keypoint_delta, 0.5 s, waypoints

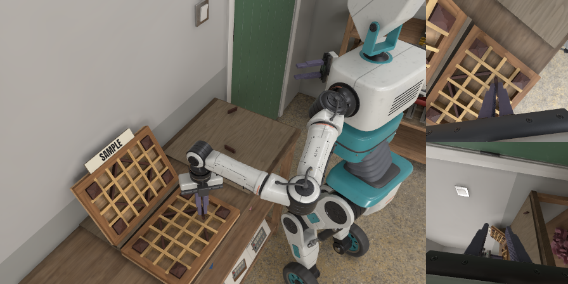R 368 875 1386, -97 0 -24, 0 100 0, 45. L -38 1000 746, 0 100 0, 98 0 21, 8. Base. Camera 1070, 0 68 73, 100 0 0

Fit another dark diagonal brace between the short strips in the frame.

L500512500493500499508500502 B500500500
